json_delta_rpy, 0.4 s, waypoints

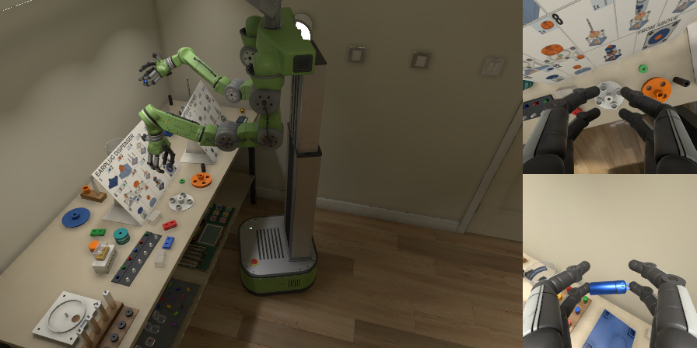R 644 -412 361, 92 -2 -40, 8 -97 23, 55, tips 18 -36 146, 18 35 147, -18 37 147, -18 -37 147. L 523 117 181, 0 0 -100, -64 -76 0, 28, tips 18 22 147, 18 -22 146, -18 -22 146, -18 22 146. Base. Camera 209 1369 1150, -7 -76 -64, -99 10 -1

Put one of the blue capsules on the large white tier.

{"right": {"position": {"x": 0.2, "y": 0.9, "z": 0.3}, "rotation": {"roll": -0.1, "pitch": 0.0, "yaw": 0.0}, "grip": 0.44, "thumb": {"thumb_x": 0.0, "thumb_y": 0.5, "thumb_z": 0.5}, "index": {"index_x": 0.0, "index_y": 0.3, "index_z": 0.0}, "middle": {"middle_x": 0.0, "middle_y": -20.1, "middle_z": -4.1}, "ring": {"ring_x": 0.0, "ring_y": 20.0, "ring_z": -4.0}}, "left": {"position": {"x": 0.1, "y": 0.8, "z": -0.2}, "rotation": {"roll": -0.1, "pitch": 0.0, "yaw": 0.0}, "grip": 0.23, "thumb": {"thumb_x": 0.0, "thumb_y": 0.2, "thumb_z": 0.1}, "index": {"index_x": 0.0, "index_y": -0.3, "index_z": 0.1}, "middle": {"middle_x": 0.0, "middle_y": -0.3, "middle_z": 0.1}, "ring": {"ring_x": 0.0, "ring_y": 0.3, "ring_z": 0.1}}, "base": {"forward": -2.8, "left": 13.9, "turn_left": -0.5}}
